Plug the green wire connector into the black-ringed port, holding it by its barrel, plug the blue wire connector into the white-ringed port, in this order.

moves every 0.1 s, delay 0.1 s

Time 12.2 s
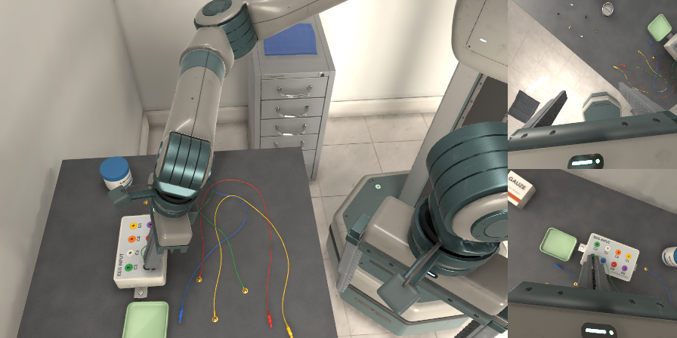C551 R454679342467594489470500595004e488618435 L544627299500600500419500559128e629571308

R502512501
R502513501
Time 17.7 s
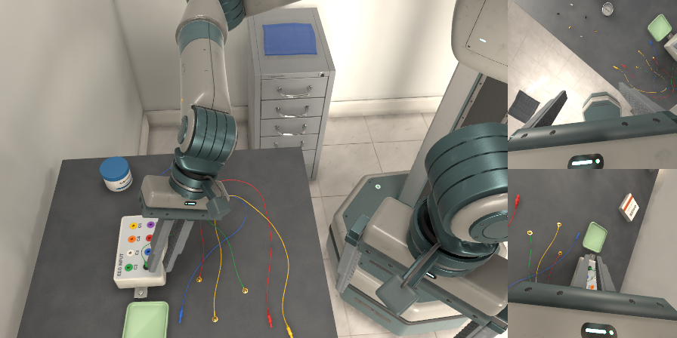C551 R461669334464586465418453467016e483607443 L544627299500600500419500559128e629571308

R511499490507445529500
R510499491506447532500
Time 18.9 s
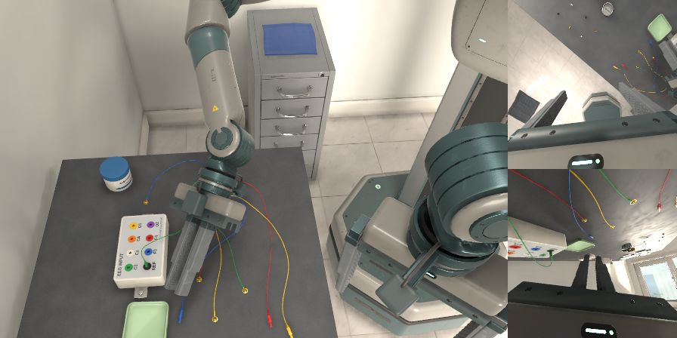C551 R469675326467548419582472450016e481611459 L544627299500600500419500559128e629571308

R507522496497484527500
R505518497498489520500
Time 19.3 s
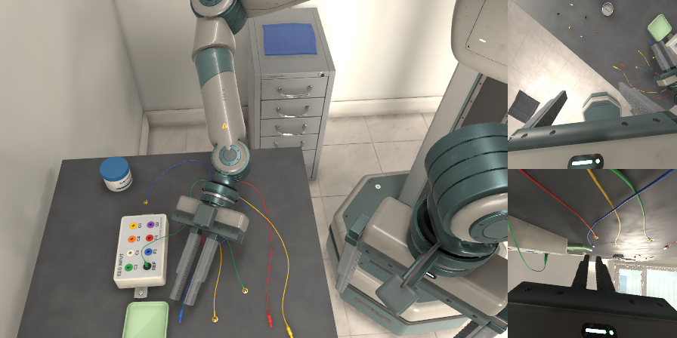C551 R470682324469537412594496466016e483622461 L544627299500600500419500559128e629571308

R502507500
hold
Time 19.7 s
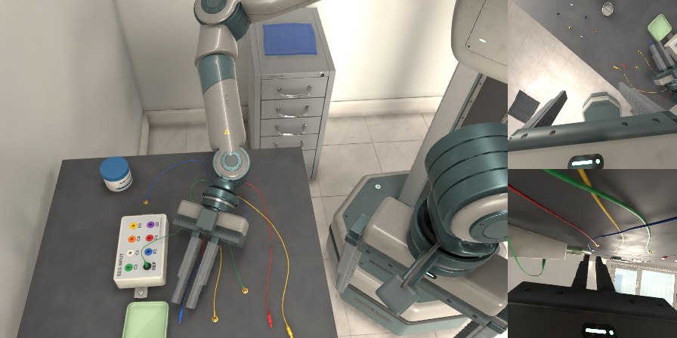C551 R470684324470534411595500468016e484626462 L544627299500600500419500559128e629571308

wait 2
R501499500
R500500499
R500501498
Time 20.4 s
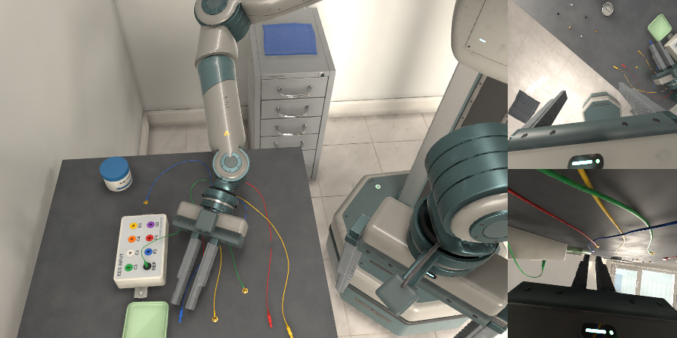C551 R470685323470534411595500468016e485627462 L544627299500600500419500559128e629571308

R499504498
R500504498
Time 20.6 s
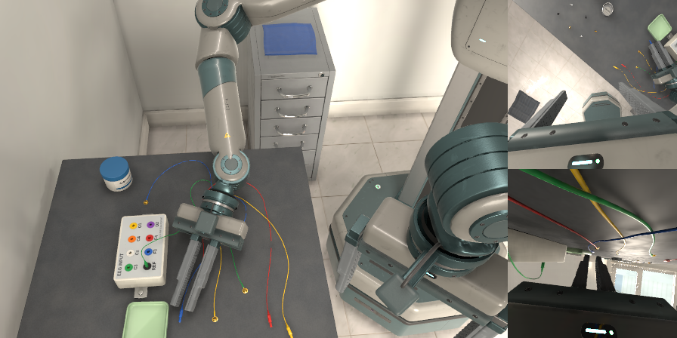C551 R470686323470534411595500468016e485627461 L544627299500600500419500559128e629571308

R501505499
R501504499
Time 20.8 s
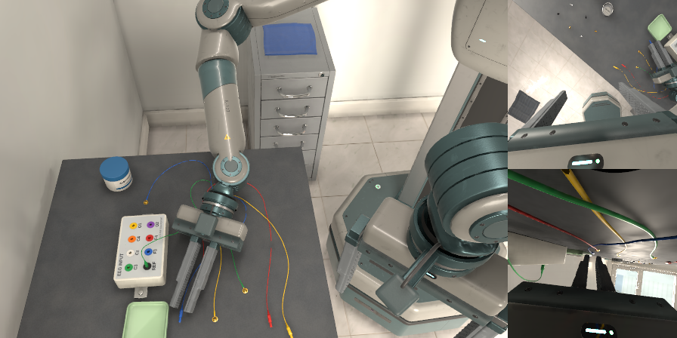C551 R469687323469534411595500468016e485628461 L544627299500600500419500559128e629571308

R501504500
R501504500
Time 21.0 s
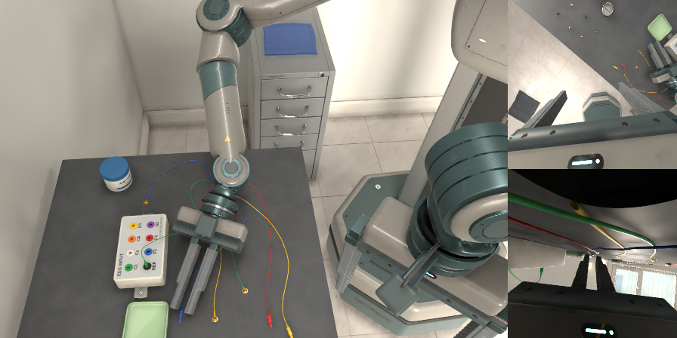C551 R469687323469534411595500468016e486629460 L544627299500600500419500559128e629571308

R501504500
R501505500
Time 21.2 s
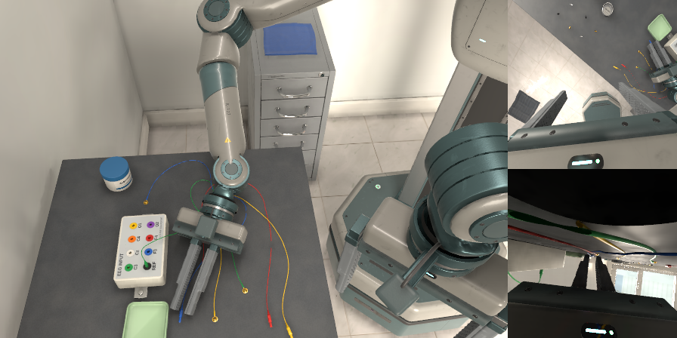C551 R469688322469534411595500468016e486629460 L544627299500600500419500559128e629571308

R501499500
hold
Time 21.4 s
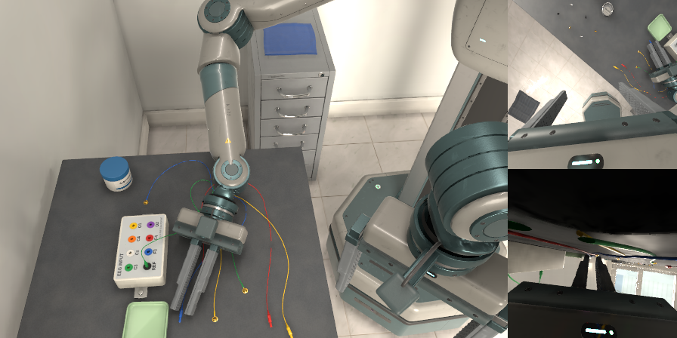C551 R469688322469534411595500468016e486630460 L544627299500600500419500559128e629571308

hold
hold
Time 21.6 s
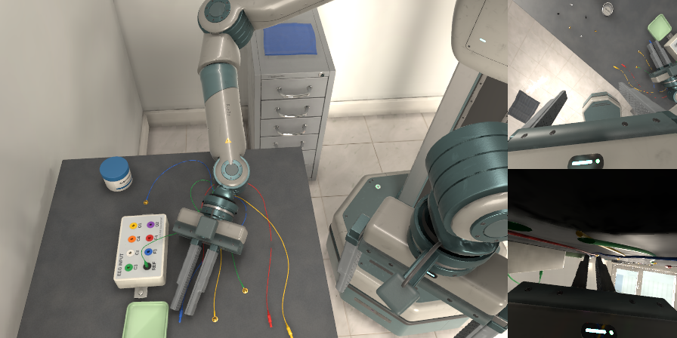C551 R469688322469534411595500468016e486630460 L544627299500600500419500559128e629571308

hold
hold
R501499501500500500484
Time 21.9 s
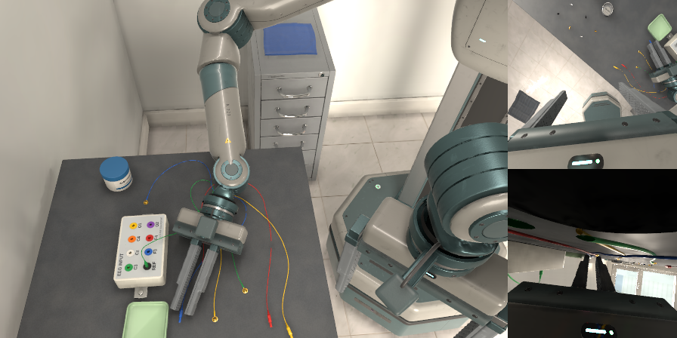C551 R469688322469534411595500468016e486630460 L544627299500600500419500559128e628571308

hold
hold
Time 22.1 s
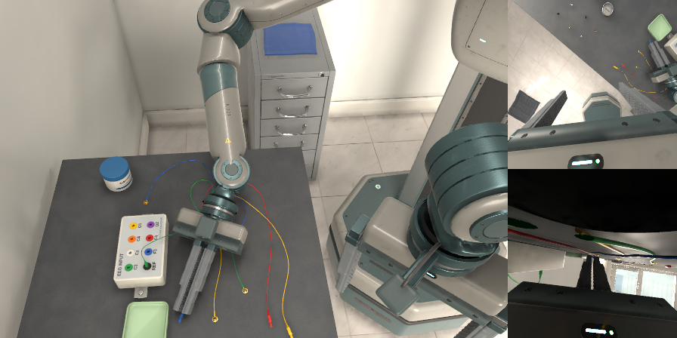C551 R470688322469534411595500468005e486630460 L544627299500600500419500559128e629571308

hold
hold
hold
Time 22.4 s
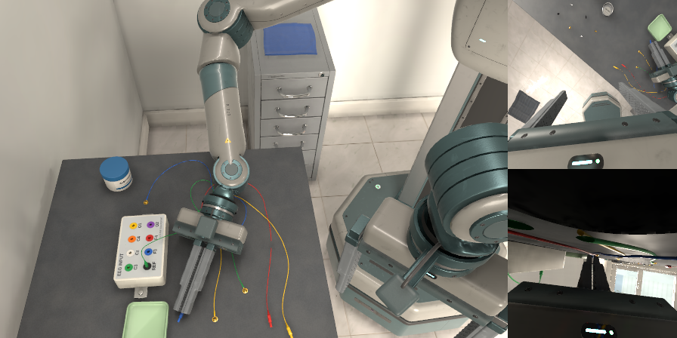C551 R469688322469534411595500468004e486630460 L544627299500600500419500559128e629571308

R501495500
R501490500
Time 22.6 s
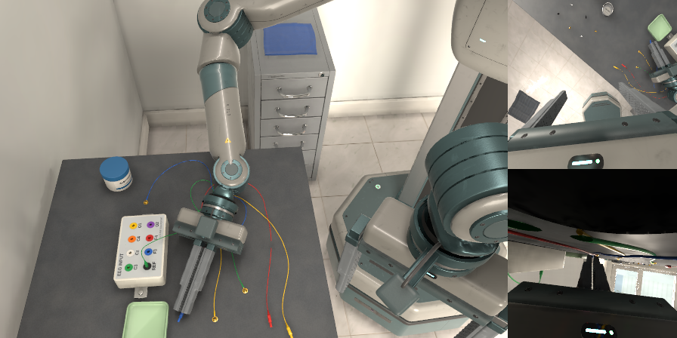C551 R469688322469534411595500468004e486630460 L544627299500600500419500559128e629571308

R501480500
R502471500
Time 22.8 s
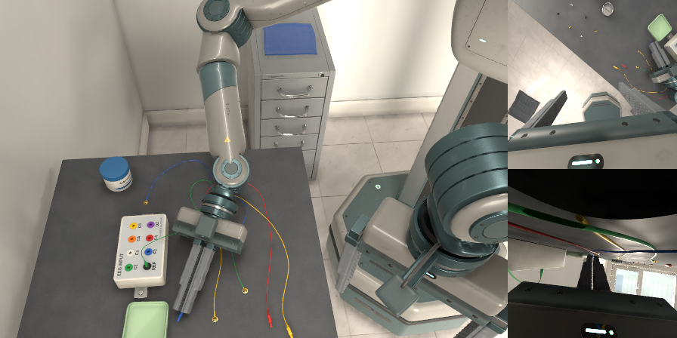C551 R469687323469534411595500467004e486629460 L544627299500600500419500559128e629571308

R501462501500501497500
R500458502501502493500
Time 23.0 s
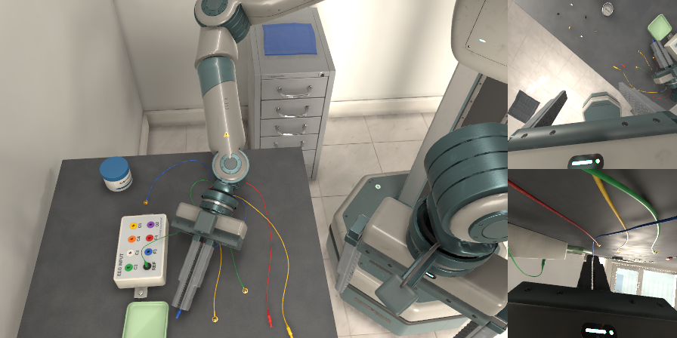C551 R469683323469534411595500467004e485627461 L544627299500600500419500559128e629571308

R497461504502504486500
R495468506503507480500
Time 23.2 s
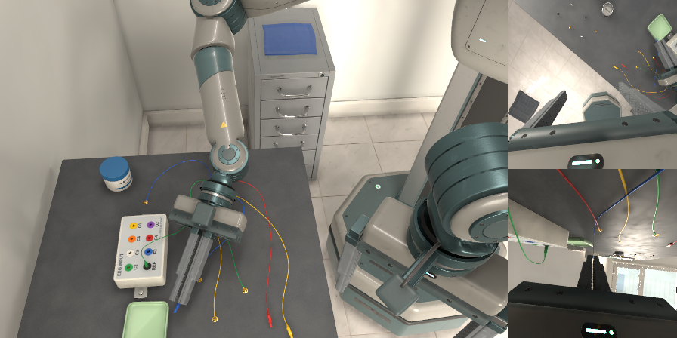C551 R469676323469535412594497466004e483622461 L544627299500600500419500559128e629571308

R493478509504511471500
R491487512505516464500
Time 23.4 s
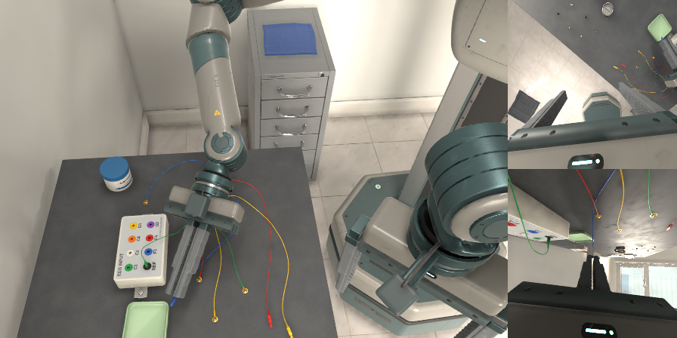C551 R468672324470540413592487463004e481615462 L544627299500600500419500559128e629571308

R489492514506521458500
R487495516506525454500
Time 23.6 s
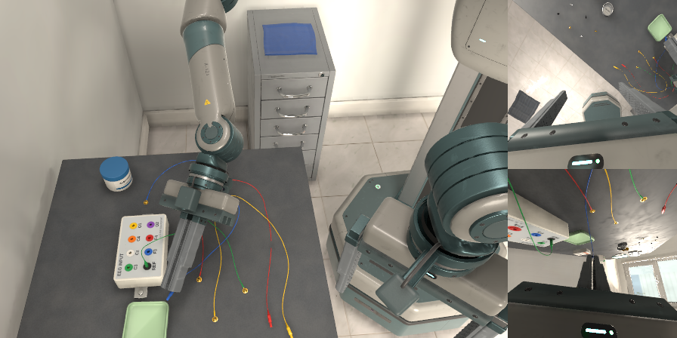C551 R467670325472546416587475457004e480609462 L544627299500600500419500559128e629571308

R486495517507529453500
R486495517507533452500
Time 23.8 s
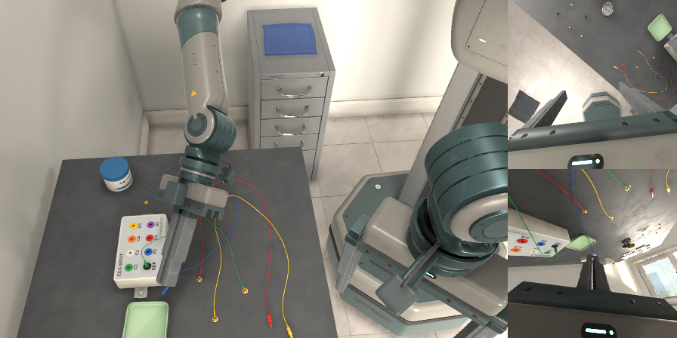C551 R464670328474557422567453443004e479602461 L544627299500600500419500559128e629571308

R486495517507537453500
R486496518506540454500
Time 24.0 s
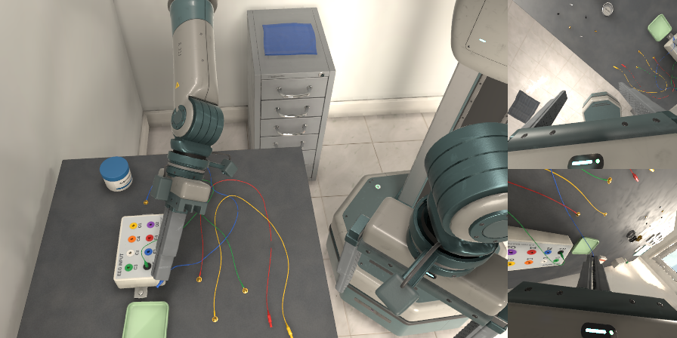C551 R461669331477567429543441431004e479595459 L544627299500600500419500559128e629571308

R486497519506542456500
R486497519506544458500
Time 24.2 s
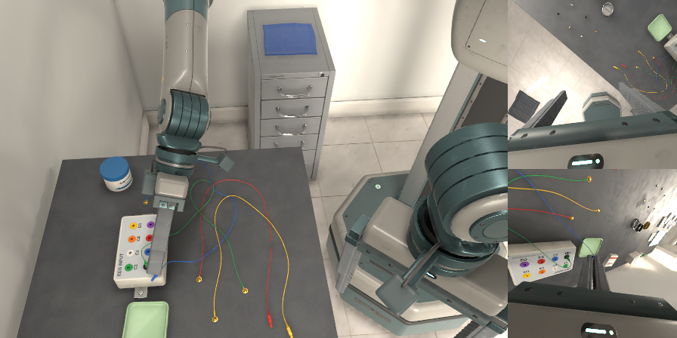C551 R458669333480574436511437423004e479591458 L544627299500600500419500559128e629571308

R487497519505545461500
R487498518505547464500e502496485 Le497501502
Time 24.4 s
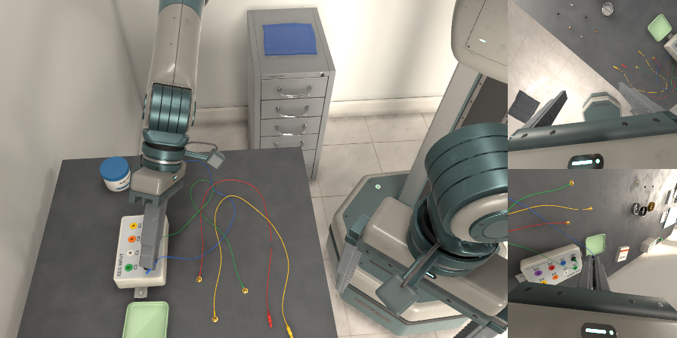C551 R456668336483581443479441422004e479590457 L544627299500600500419500559128e629571308

R487498518505548466500e502496484
R486498519505549468500e503496485
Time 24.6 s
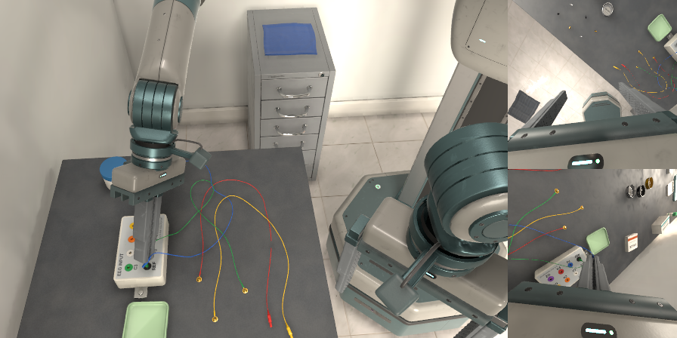C551 R453668339486585450449450430004e479590455 L544627299500600500419500559128e629571308

R485498519504550470500e502498485
R486500519503551473500e502498488
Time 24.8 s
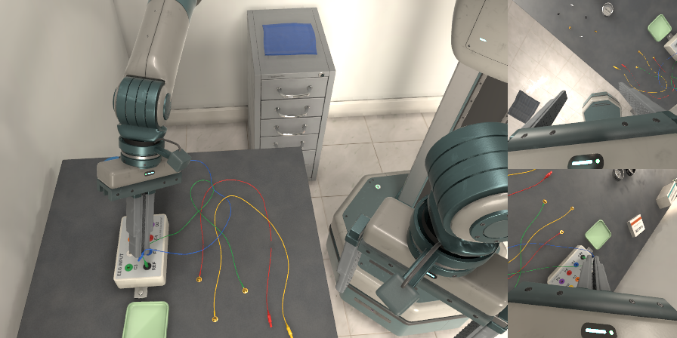C551 R451668342489589455424463446004e479589453 L544627299500600500419500559128e629570308

R486502518503549476500e502499488
R488505517502546479500e501501488
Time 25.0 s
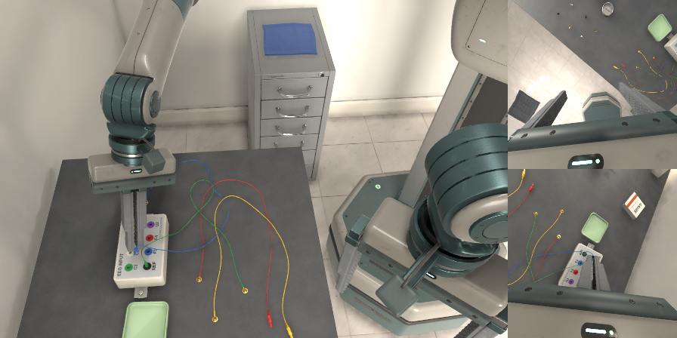C551 R448668345491591460408477468004e480588452 L544627299500600500419500559128e629571308

R490508514502539482500
R491511512501533486500
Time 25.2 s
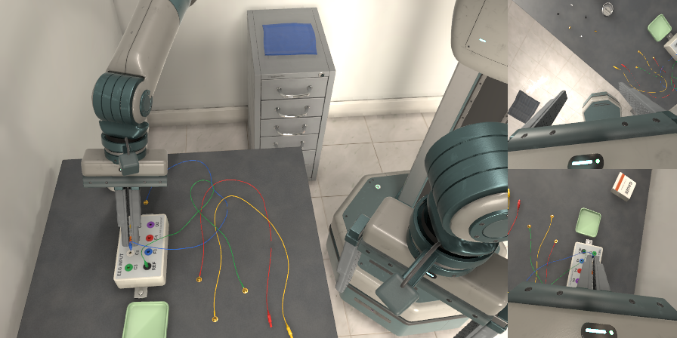C551 R447669347491592463402485486004e480588451 L544627299500600500419500559128e629571308

R494512509501524490500
R496511506500517494500
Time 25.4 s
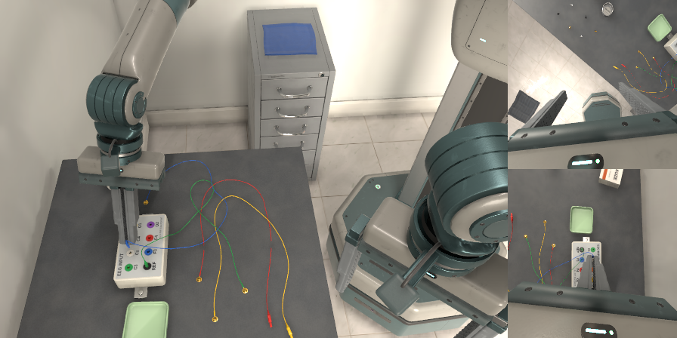C551 R445671349493594466401496510004e480588450 L544627299500600500419500559128e629570308

R499508504500510497500
R500505502
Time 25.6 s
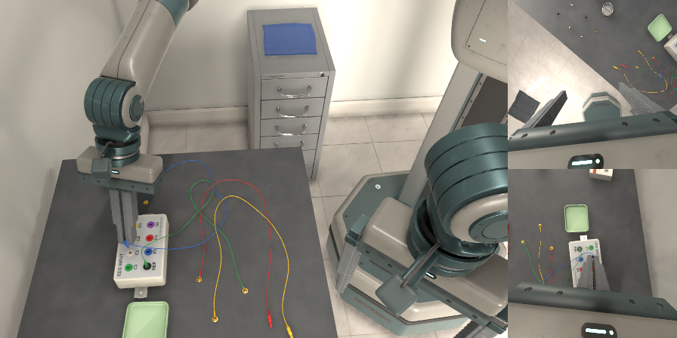C551 R444673350493594466402499518004e480589450 L544627299500600500419500559128e629571308

hold
hold
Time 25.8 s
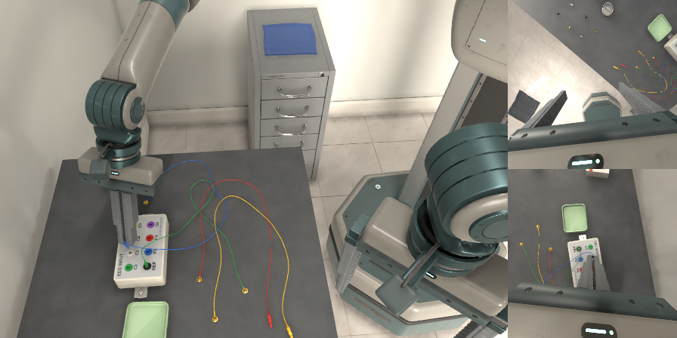C551 R444674350492594467402500521004e480590450 L544627299500600500419500559128e629571308

hold
R502499500
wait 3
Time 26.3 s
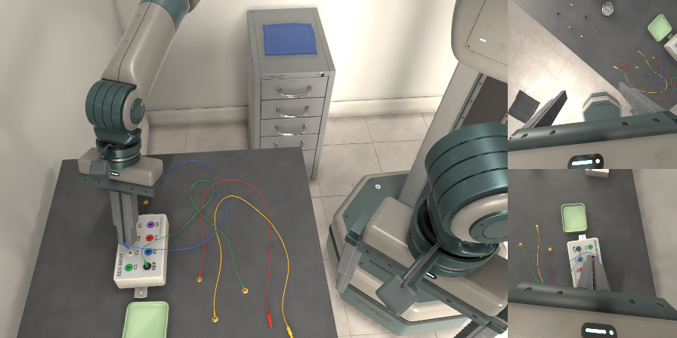C551 R444675350492594467402500521004e480590450 L544627299500600500419500559128e629571308

R502501501498500500500
R502503501495500501500
R501505502493500501500
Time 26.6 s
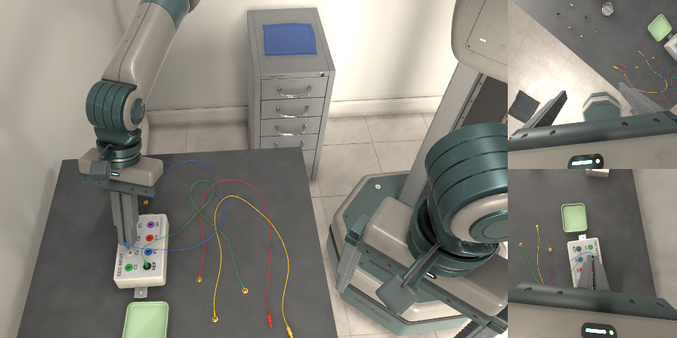C551 R444675350492594466402500521004e480590450 L544627299500600500419500559128e629571308

R501505502492500502500
R501503502494500501500
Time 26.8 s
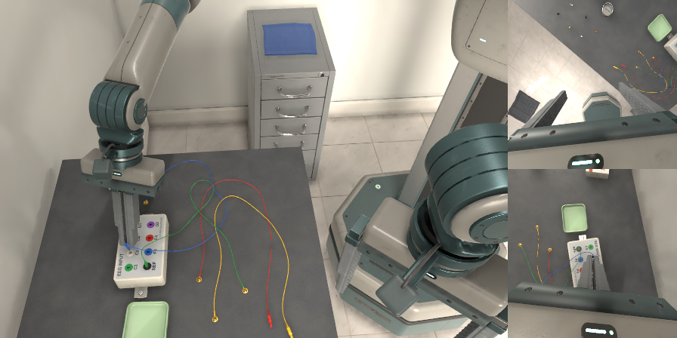C551 R444676350492593464402500521004e480591452 L544627299500600500419500559128e629571308

R502503501495500501500
hold
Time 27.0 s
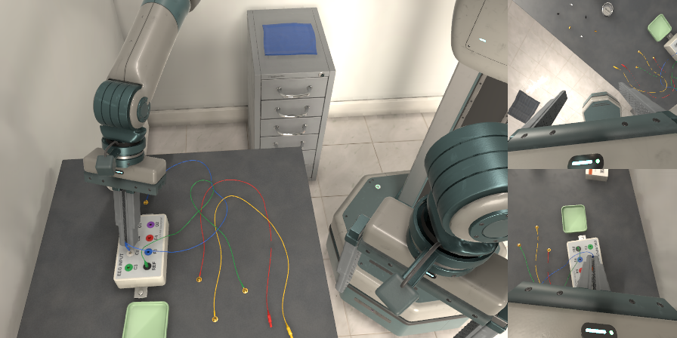C551 R444677350491591460402500521004e479592455 L544627299500600500419500559128e629571308

R502500500
hold
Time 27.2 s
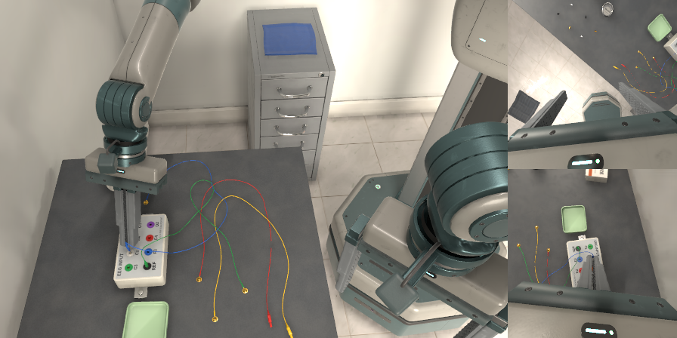C551 R444677351491590458402500521004e479593456 L544627299500600500419500559128e629571308

hold
hold
R502499500
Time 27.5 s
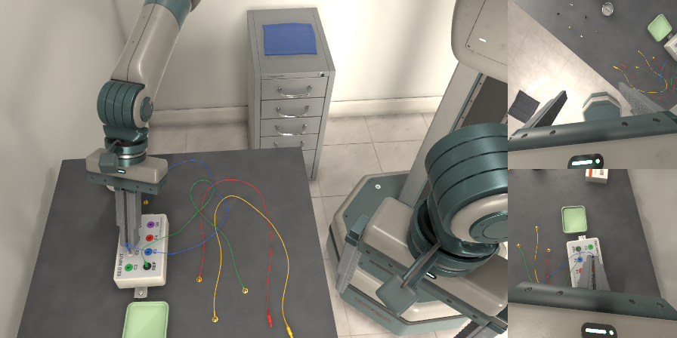C551 R444677350491590457402500521004e479593457 L544627299500600500419500559128e629571308

R501501500
R501503500
R501504500
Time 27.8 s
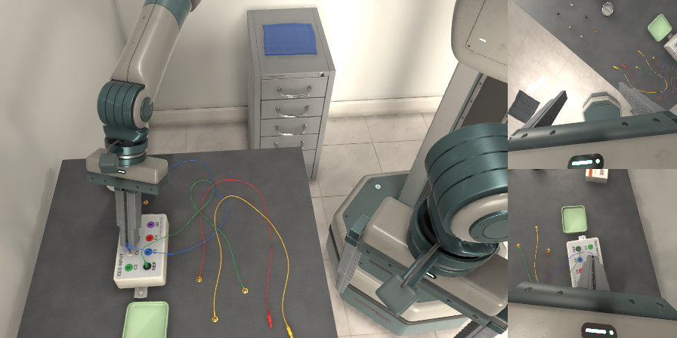C551 R444678350491590457402500521004e479593457 L544627299500600500419500559128e629571308

R502505500
R502506500
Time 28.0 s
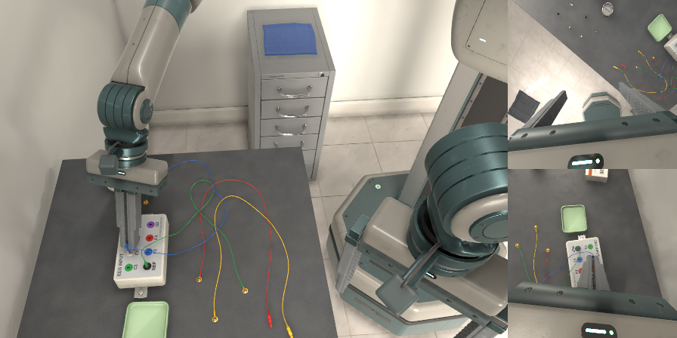C551 R444679350491590457402500521004e479594456 L544627299500600500419500559128e629571308

R502506500
R502507500
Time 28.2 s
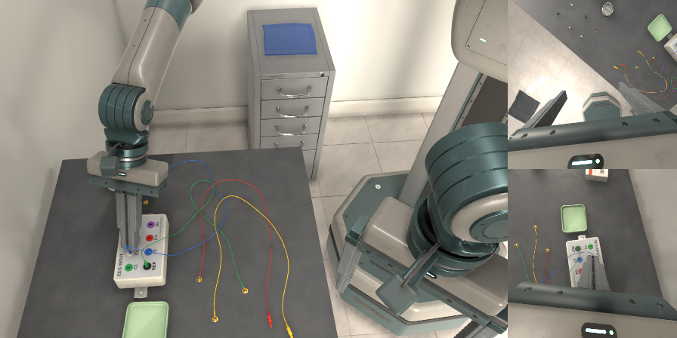C551 R444679350491590457402500521004e479594456 L544627299500600500419500559128e629571308

R502508500
R502510501
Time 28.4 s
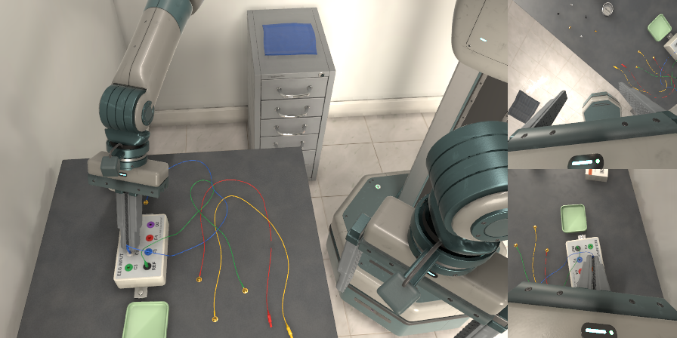C551 R444680350491590457402500521004e479595456 L544627299500600500419500559128e629571308

R502512501
R502512501
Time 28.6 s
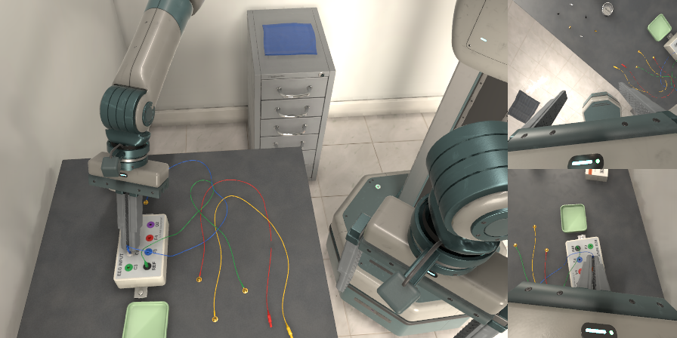C551 R444680350491589456402500521004e479595456 L544627299500600500419500559128e629571308

R502513501e501504490
R501499500501500500500e501500495
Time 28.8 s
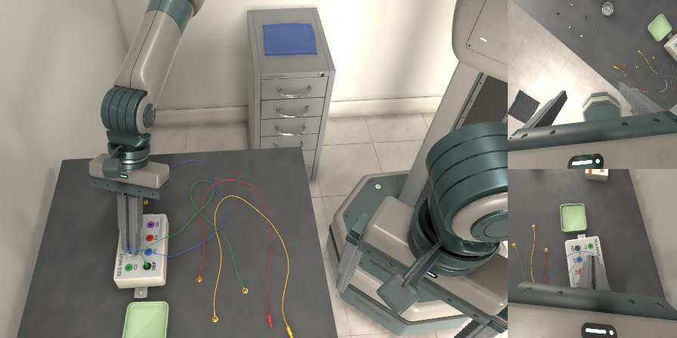C551 R444681350490589456402500521004e479596456 L544627299500600500419500559128e629571308

Re501501495
hold
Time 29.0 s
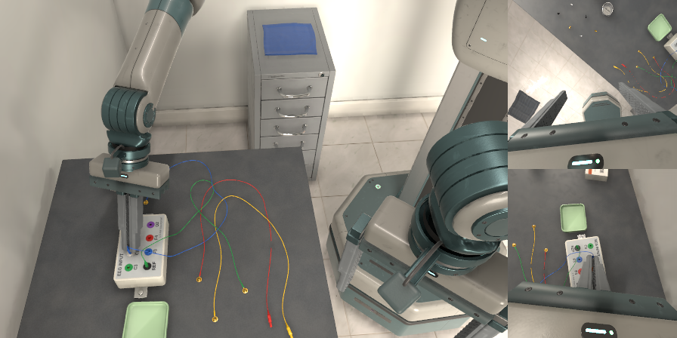C551 R444681350490589456402500521004e479595456 L545627299500600500419500559128e628571308

hold
hold
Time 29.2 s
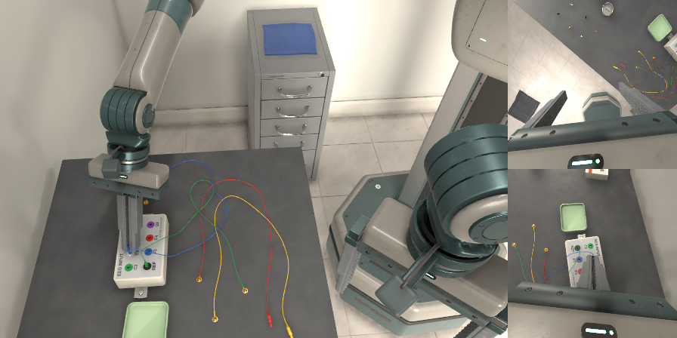C551 R444681350491590457402500521004e479595456 L544628299500600500419500559128e628571308

hold
R502499500501500500500
hold
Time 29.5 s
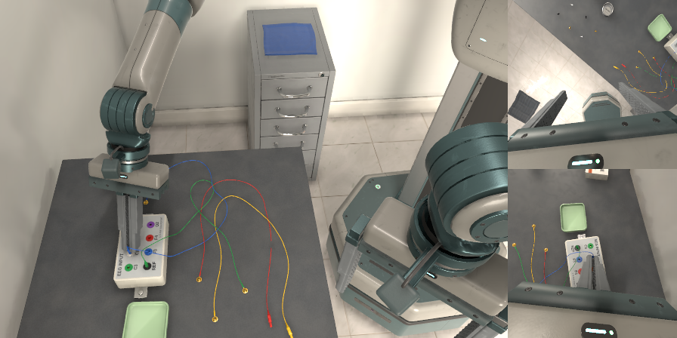C551 R444681350491590457402500521004e479595456 L544627299500600500419500559128e629571308

R502498500
R502497500
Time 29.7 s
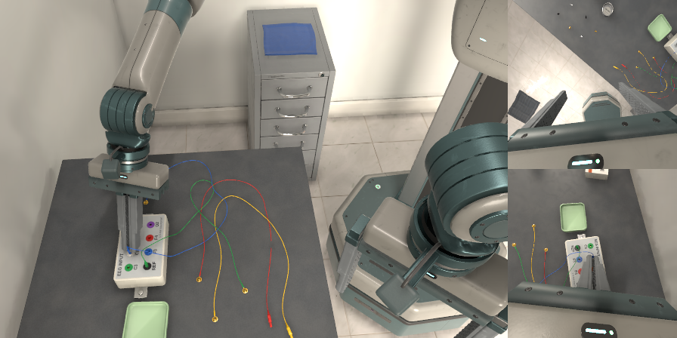C551 R444681350491590457402500521004e479595456 L544627299500600500419500559128e629570308

R502496500
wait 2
R502496500500500500512
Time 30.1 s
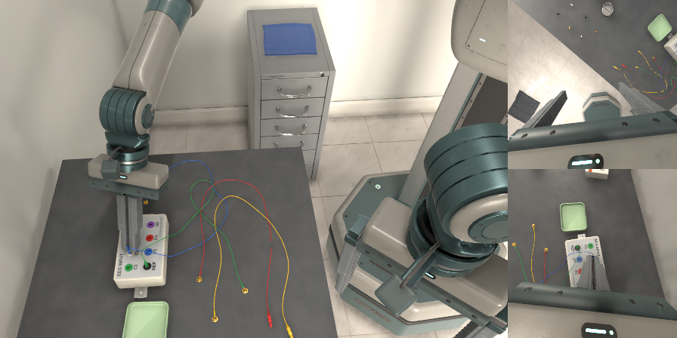C551 R444681350491590458402500521004e479595456 L544627299500600500419500559128e629570308

hold
hold
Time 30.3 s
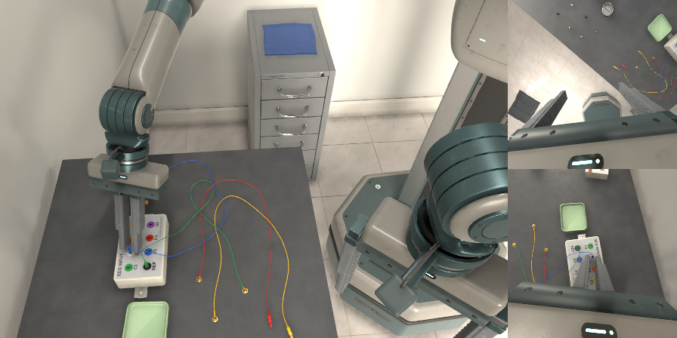C551 R444680350491590458402500521016e479595456 L544627299500600500419500559128e629570308

hold
R501499501
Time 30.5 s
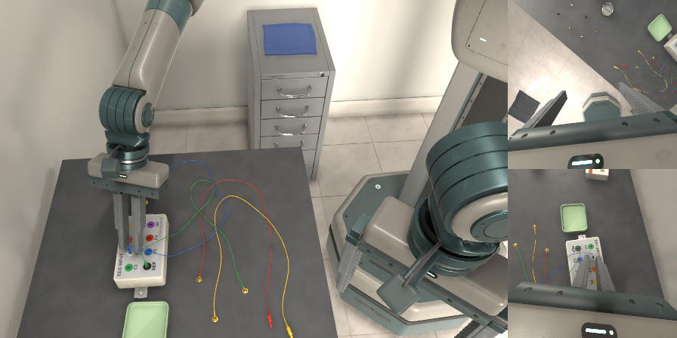C551 R444680350491590458402500521016e479595456 L544627299500600500419500559128e629570308

R501496501
R502491501
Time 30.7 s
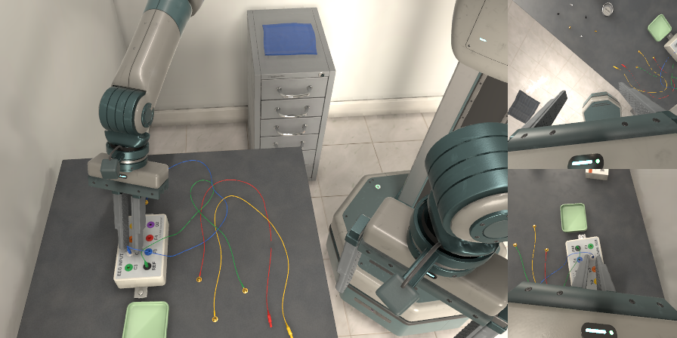C551 R444680350491590458402500521016e479595456 L544627299500600500419500559128e629570308

R502482502
R504473503
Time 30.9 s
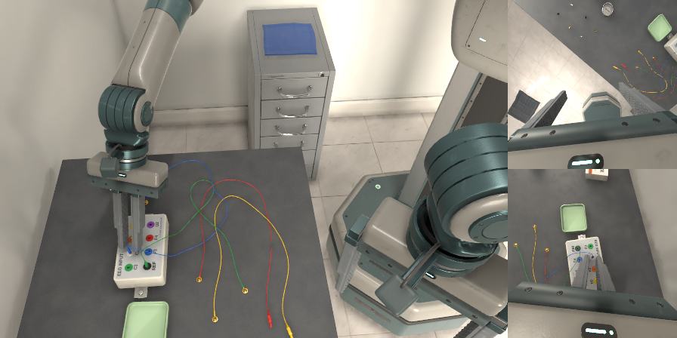C551 R444679350491590458402500521016e479594456 L544627299500600500419500559128e629570308

R507462508
R511454514
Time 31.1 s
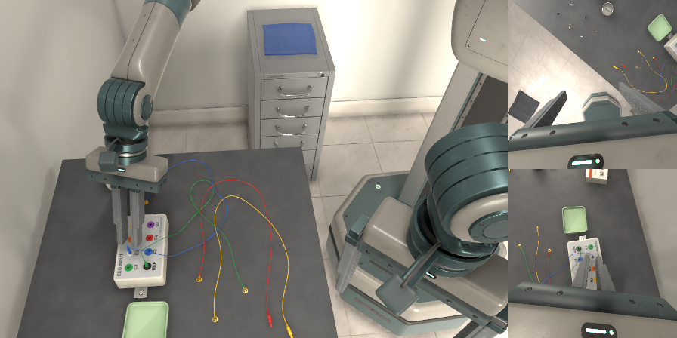C551 R444676351491590458402500521016e479593457 L544627299500600500419500559128e629570308

R516448522e498476526
R520448527e499475531
